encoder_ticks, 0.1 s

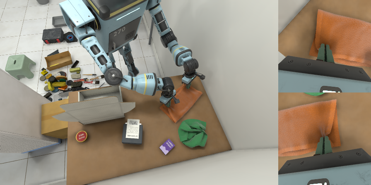R joints 84 10 -80 62 51 -72 50, 632 -64 31, 35 1 -94, 7 -100 2, 3. L joints 59 4 -26 70 12 -89 25, 631 159 32, 34 3 -94, 5 -100 -1, 4. Torso joints 475. Base. Camera 709 -456 901, -29 31 -90, 67 75 4
3003,2164,1141,2749,2629,1234,2614,3,2722,2098,1751,2844,2183,1033,2335,4,475,0,0,2048

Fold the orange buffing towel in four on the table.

2987,2182,1135,2784,2609,1242,2637,0,2699,2101,1748,2863,2175,1046,2342,5,475,0,0,2048
